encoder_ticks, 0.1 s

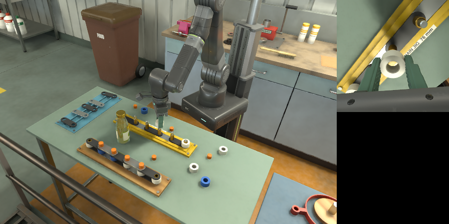R joints -15 29 104 0 47 42, 458 40 951, 0 0 -100, -45 -89 0, 34. Torso joints 478. Base. Camera 1015 736 1689, -52 -60 -61, -77 64 3
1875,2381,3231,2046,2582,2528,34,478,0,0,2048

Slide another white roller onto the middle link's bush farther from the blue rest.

1874,2389,3234,2046,2572,2528,0,478,0,0,2048
